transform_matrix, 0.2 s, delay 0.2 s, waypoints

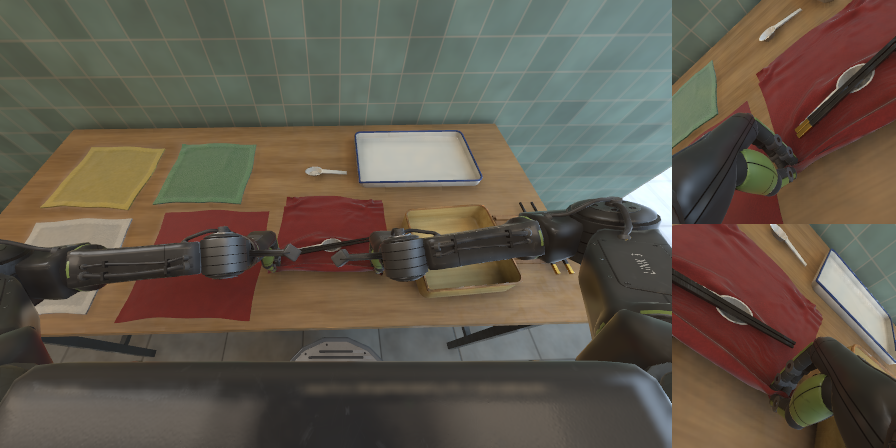R 337 -102 21, -13 -5 -99, 99 1 -13, 0, tips 16 32 123, 23 45 124, 7 45 124, -10 43 56, -22 42 51. L 336 153 23, -15 -5 -99, -99 -1 15, 0, tips 14 -37 125, 23 -50 125, 6 -51 125, -10 -43 56, -22 -42 51. Base. Head 0 57. Camera 92 0 586, 54 0 -84, 0 -100 0
right matrix: -0.015 0.991 -0.130 0.337 0.999 0.009 -0.051 -0.102 -0.049 -0.131 -0.990 0.021; gripper: 0.000; thumb: 0.016 0.032 0.123; index: 0.023 0.045 0.124; middle: 0.007 0.045 0.124; ring: -0.010 0.043 0.056; little: -0.022 0.042 0.051
left matrix: 0.013 -0.989 -0.148 0.336 -0.999 -0.006 -0.048 0.153 0.047 0.149 -0.988 0.023; gripper: 0.000; thumb: 0.014 -0.037 0.125; index: 0.023 -0.050 0.125; middle: 0.006 -0.051 0.125; ring: -0.010 -0.043 0.056; little: -0.022 -0.042 0.051
base: 0.000 0.000 0.000
head: -0.002 0.999

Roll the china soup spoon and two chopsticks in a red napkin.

right matrix: -0.016 0.991 -0.132 0.331 0.998 0.009 -0.054 -0.102 -0.052 -0.133 -0.990 0.021; thumb: 0.016 0.044 0.119; index: 0.021 0.039 0.121; middle: 0.005 0.040 0.121; ring: -0.011 0.042 0.056; little: -0.021 0.041 0.052
left matrix: 0.013 -0.988 -0.151 0.329 -0.999 -0.006 -0.047 0.154 0.046 0.151 -0.987 0.023; thumb: 0.016 -0.057 0.118; index: 0.021 -0.041 0.122; middle: 0.005 -0.043 0.121; ring: -0.011 -0.043 0.055; little: -0.022 -0.041 0.051
head: -0.010 0.996
